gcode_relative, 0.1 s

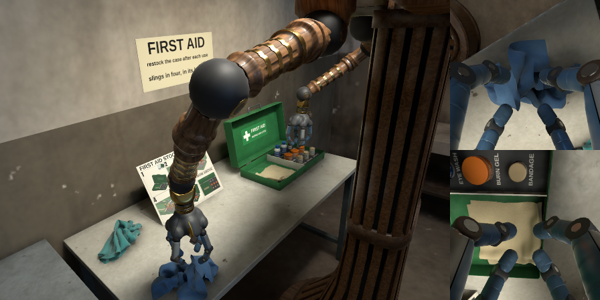R 424 -431 996, 6 5 -100, -63 77 0, 38, tips 0 -29 179, 29 0 179, 0 28 179, -28 0 179. L 355 573 966, -1 1 -100, -16 99 1, 59, tips 0 39 179, 39 0 179, 0 -39 178, -39 0 178. Base. Camera -231 1122 1678, 56 -73 -40, -81 -59 -5

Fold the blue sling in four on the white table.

T1 G91 G1 X-0.3 Y0.1 Z0.2
T2 G91 G1 X-0.3 Y3.0 Z-2.2 A0.2 B0.0 C-2.5 S59.6
